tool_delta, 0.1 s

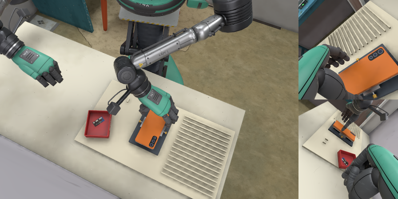R -280 591 356, 18 98 -9, 88 -20 -43, 0, tips 21 44 80, 18 47 124, 6 44 74, -10 40 67, -23 39 60. L 34 655 250, 1 100 0, -91 1 42, 80, tips 15 0 124, 21 -94 125, 4 -95 125, -12 -95 122, -28 -95 107. Base. Camera 720, 2 90 44, 100 -2 0

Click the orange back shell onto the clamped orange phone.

Rt500500500i500501501m500500500r500500500l500500500 L509500501500500500478t500488500i500512500m500512500r500512500l501511502
